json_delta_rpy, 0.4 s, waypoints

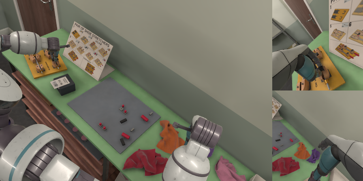R 466 -672 458, 0 0 -100, 100 0 0, 119, tips 21 -14 152, 30 130 154, 6 130 155. L 832 440 98, 1 3 -100, -55 -84 -3, 10, tips 20 -41 153, 33 -71 154, 8 -71 154. Base. Camera -152 -605 1303, 64 23 -74, 46 -88 13

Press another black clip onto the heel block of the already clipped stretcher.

{"right": {"position": {"x": -0.3, "y": 0.1, "z": 0.9}, "rotation": {"roll": 0.0, "pitch": 0.1, "yaw": 0.0}}, "left": {"position": {"x": -0.3, "y": 0.0, "z": -3.0}, "rotation": {"roll": 0.1, "pitch": -0.2, "yaw": 0.0}, "grip": 0.00, "thumb": {"thumb_x": 3.6, "thumb_y": -34.0, "thumb_z": -13.9}, "index": {"index_x": -2.6, "index_y": 16.3, "index_z": -6.8}, "middle": {"middle_x": 0.0, "middle_y": 15.3, "middle_z": -7.8}}, "base": {"forward": 0.4, "left": 0.5, "turn_left": 0.0}}
